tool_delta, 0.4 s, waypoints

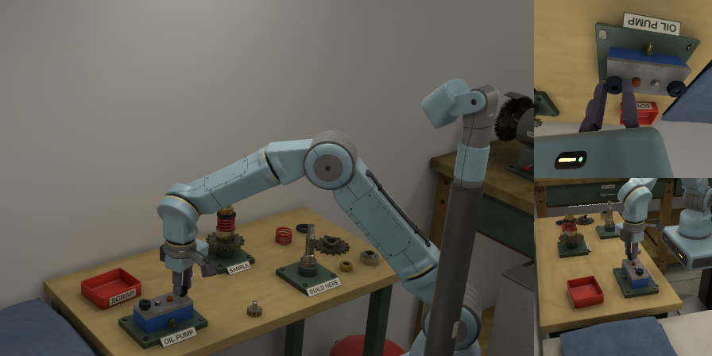R -133 943 1553, -1 100 0, -53 -1 -85, 23. Base. Camera 1029, 2 40 92, 100 -6 0

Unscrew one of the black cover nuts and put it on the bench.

R509496499500500394477
